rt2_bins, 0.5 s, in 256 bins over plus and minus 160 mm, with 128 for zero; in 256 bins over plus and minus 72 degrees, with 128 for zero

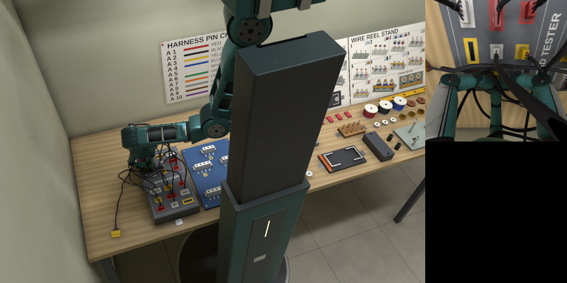R 239 275 835, 0 0 -100, -85 53 0, 8, tips 0 -12 137, 12 7 138, -9 5 134. Base. Camera -630 386 1924, 61 -26 -75, -38 -93 2

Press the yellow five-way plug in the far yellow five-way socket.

0 128 130 123 128 128 128 255 128 128 128 128 128 129 129 127 129 128 128 128
